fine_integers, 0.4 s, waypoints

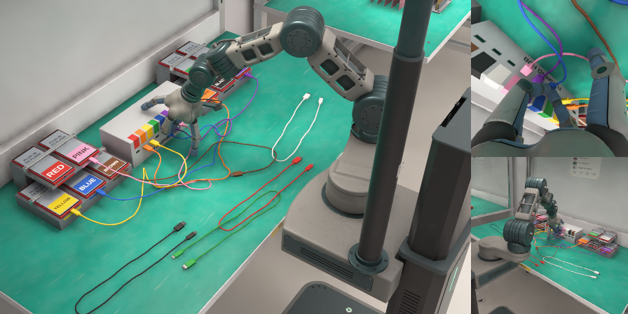R 635 16 69, 46 8 -88, -4 100 7, 0, tips 0 -9 156, 98 0 155, 0 6 158, -98 0 156. Base. Camera -368 1107 1201, 44 -62 -64, -82 -58 0
63533,1552,6930,-357,26578,1096,0,0,-945,15624,9763,0,15522,0,585,15815,-9768,0,15573,0,0,0

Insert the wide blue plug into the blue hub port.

64264,1571,6931,-337,26463,1093,15,0,1975,13400,9774,0,15514,0,-3933,11304,-9671,0,15567,12,0,-1
